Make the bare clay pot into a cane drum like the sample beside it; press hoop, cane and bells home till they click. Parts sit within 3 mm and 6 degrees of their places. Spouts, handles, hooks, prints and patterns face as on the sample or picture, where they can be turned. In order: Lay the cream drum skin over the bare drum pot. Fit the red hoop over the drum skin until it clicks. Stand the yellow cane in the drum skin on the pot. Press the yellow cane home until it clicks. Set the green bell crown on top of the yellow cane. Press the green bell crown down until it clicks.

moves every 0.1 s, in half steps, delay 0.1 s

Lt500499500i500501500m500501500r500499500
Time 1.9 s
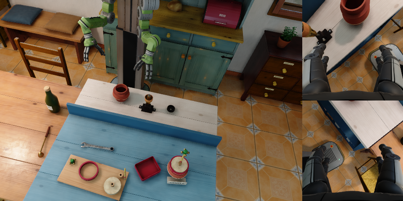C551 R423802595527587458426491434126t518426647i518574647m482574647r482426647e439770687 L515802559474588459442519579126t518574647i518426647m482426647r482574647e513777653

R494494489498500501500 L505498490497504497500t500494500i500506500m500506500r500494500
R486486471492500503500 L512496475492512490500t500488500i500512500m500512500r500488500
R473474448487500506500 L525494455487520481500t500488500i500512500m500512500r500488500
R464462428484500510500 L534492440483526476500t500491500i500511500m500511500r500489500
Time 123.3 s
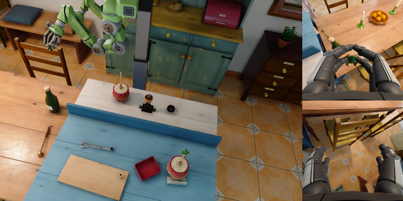C551 R364791672441575469424463553126t518426647i518574647m482574647r482426647e466785678 L356754563451567444425500566000t518507646i518494646m482483646r482515646e438769585

B475502500
B467503499
B460504499
B453505499
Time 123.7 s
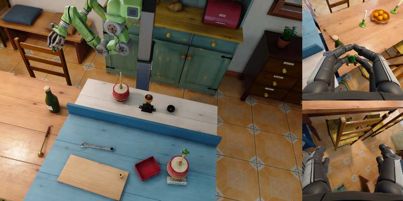C551 R375791670441575469424463554126t518426647i518574647m482574647r482426647e479785675 L367754561451567445425500566000t518507646i518494646m482483646r482515646e452769582

B447505500
B442505500
B438506499
B434507499
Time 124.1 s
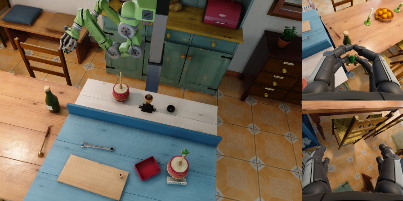C551 R395791666441575469424463554126t518426647i518574647m482574647r482426647e496785672 L387754557451567445425500567000t518507646i518494646m482483646r482515646e468769579

B430507499
B429507499
B428507499
B428507499
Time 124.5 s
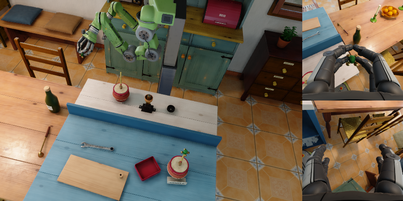C551 R428791660441574469425462554126t518426647i518574647m482574647r482426647e533785664 L420754550451567445426500567000t518507646i518494646m482483646r482515646e504769571

B429506499
B432506499
B435506499
B439506499
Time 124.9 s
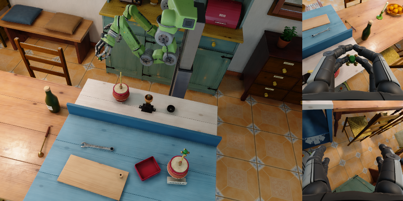C551 R454791655441574469425462554126t518426647i518574647m482574647r482426647e554785660 L445754545450567445426500567000t518507646i518494646m482483646r482515646e526769567

B444506499
B450505500
B455505500
B463504500
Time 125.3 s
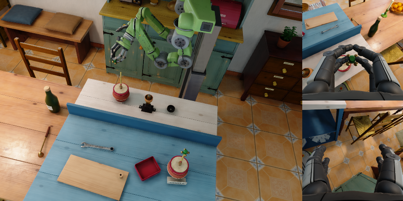C551 R478791650440574469425462554126t518426647i518574647m482574647r482426647e578785655 L469754540450567445426500567000t518507646i518494646m482483646r482515646e550769562

B471503499
B479502499
B487501500
hold
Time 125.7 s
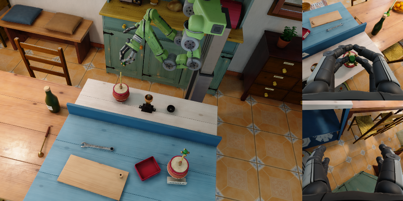C551 R491791647440574470425462554126t518426647i518574647m482574647r482426647e592785652 L483754538450567445426500567000t518507646i518494646m482483646r482515646e563769559

hold
B500500500
hold
hold
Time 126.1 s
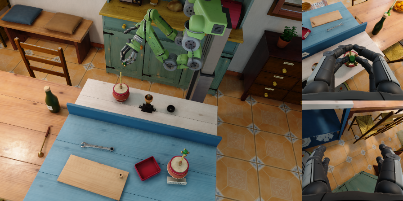C551 R492791647441575469425463554126t518426647i518574647m482574647r482426647e593785652 L483754538450567445426500567000t518507646i518494646m482483646r482515646e564769559

hold
hold
hold
hold
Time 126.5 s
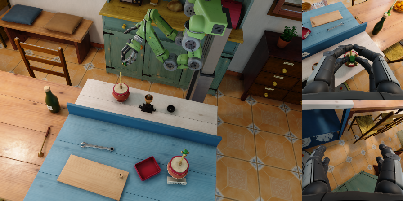C551 R492791647441574469425462554126t518426647i518574647m482574647r482426647e593785652 L483754537450567445426500567000t518507646i518494646m482483646r482515646e564769559

hold
hold
hold
hold
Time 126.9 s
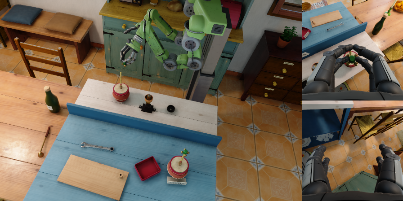C551 R492791647441574469425463554126t518426647i518574647m482574647r482426647e593785652 L483754537450567445426500567000t518507646i518494646m482483646r482515646e564769559

hold
hold
hold
hold
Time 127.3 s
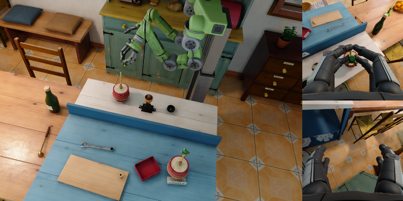C551 R492791647441574469425462554126t518426647i518574647m482574647r482426647e593785652 L483754537450567445426500567000t518507646i518494646m482483646r482515646e564769559

hold
hold
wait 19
L501508489
L499516479
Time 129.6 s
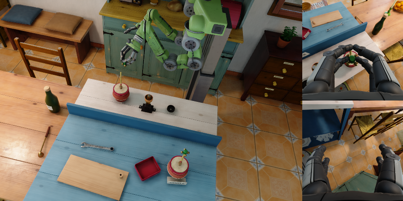C551 R492791647441574469425463554126t518426647i518574647m482574647r482426647e593785652 L483754537450567445426500567000t518507646i518494646m482483646r482515646e564769559

L496518476
L492514482
L494508489
hold
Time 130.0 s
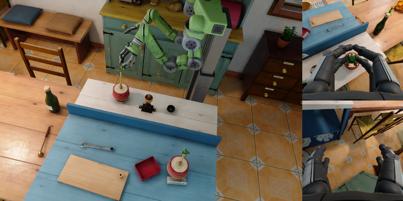C551 R492791647441574469425462554126t518426647i518574647m482574647r482426647e593785652 L481758533450567445426500567000t518507646i518494646m482483646r482515646e564771557

hold
hold
hold
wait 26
L491504486
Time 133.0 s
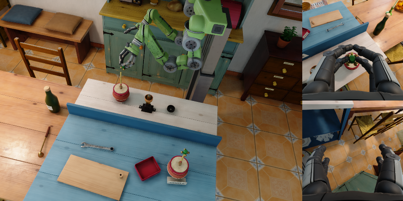C551 R492791647441574469425463554126t518426647i518574647m482574647r482426647e593785652 L481758533450567445426500567000t518507646i518494646m482483646r482515646e564772557

L481508475
L479512471
L483518476
L491522486
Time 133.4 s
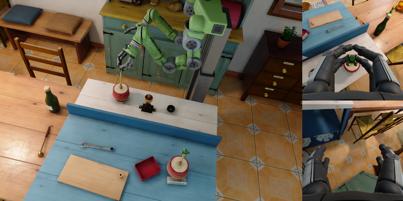C551 R492791647441574469425463554126t518426647i518574647m482574647r482426647e593785652 L477760528451567445426500567000t518507646i518494646m482483646r482515646e562773556

L499522496
L503524501
L504524501
hold
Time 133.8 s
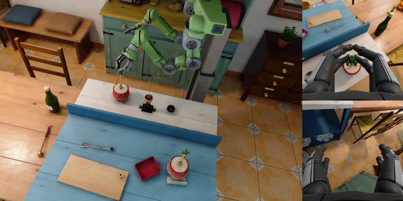C551 R492791647441574469425462554126t518426647i518574647m482574647r482426647e593785652 L476765527450567445426500567000t518507646i518494646m482483646r482515646e564776555

L502508499
hold
hold
L502502499
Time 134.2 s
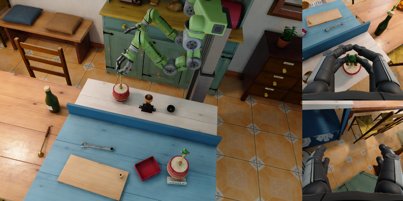C551 R492791647441574469425463554126t518426647i518574647m482574647r482426647e593785652 L476766527450567445426500567000t518507646i518494646m482483646r482515646e564777555

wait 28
Lt500503501i500497501m500500499r500501500
Lt500519502i500481502m500488501r500514501
Lt500529502i500466502m500476501r500526501
Lt500532500i500466500m500475501r500526500
hold
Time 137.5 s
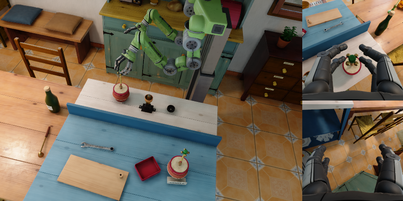C551 R492791647441574469425463554126t518426647i518574647m482574647r482426647e593785652 L476767527450567445426500567050t518533648i518467648m482464647r482535648e564777555

hold
hold
hold
hold
L501476502
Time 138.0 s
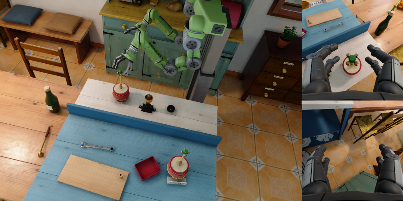C551 R492791647441574469425462554126t518426647i518574647m482574647r482426647e593785652 L476767527450567445426500567071t518544647i518456647m482456647r482543647e564777555

L498454505
L482452517
L469462528
L464480531
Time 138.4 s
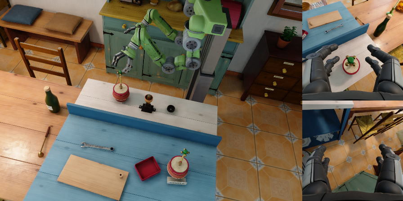C551 R492791647441574469425462554126t518426647i518574647m482574647r482426647e593785652 L475760529450567445426500567072t518544647i518456647m482456647r482544647e560772556

L468498530
L483512519
L496516506
L504518499
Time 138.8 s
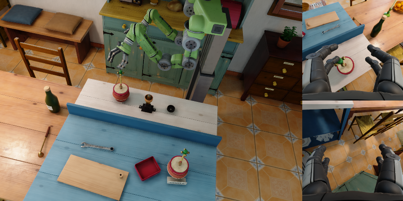C551 R492791647441574469425463554126t518426647i518574647m482574647r482426647e593785652 L468759534451567445426501567072t518544647i518456647m482456647r482544647e554770559

L504516499
L502516499
L499518498
L497528499
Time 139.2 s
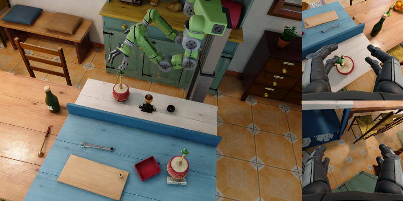C551 R492791647441574469425462554126t518426647i518574647m482574647r482426647e593785652 L468762534450567445426500567072t518544647i518456646m482456647r482544647e555772558

L495536498
L492542496
L492550494
L492550494m500501502
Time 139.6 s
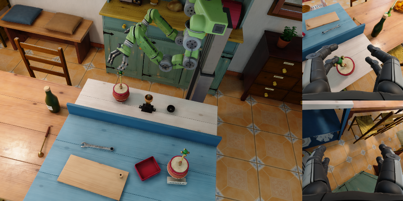C551 R493791648440574469425462554126t518426647i518574647m482574647r482426647e593785652 L468763534451565443426503567072t518544647i518456647m482455645r482544647e555772559

Lm500502503
L494504494502500499500
Lm500503504
Lm500502503
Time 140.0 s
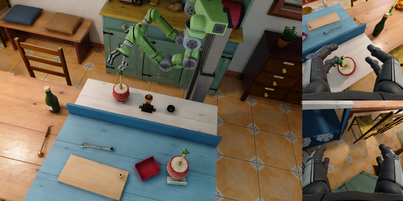C551 R493791648440574469425462554126t518426647i518574647m482574647r482426647e593785652 L468763534453566441426507567072t518544647i518456646m482455645r482544647e554771559

Lm500502501
L504506501504500505500m500503501
L504506501m500504500
L502504499
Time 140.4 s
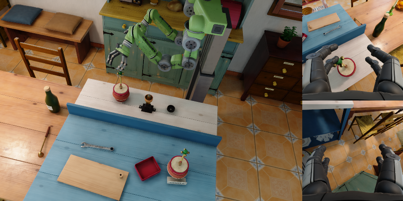C551 R492791647441574469425462554126t518426647i518574647m482574647r482426647e593785652 L467763533452565441426505567072t518544647i518456646m482455647r482544647e555772559

L499502498
L499500498m500503500
hold
hold
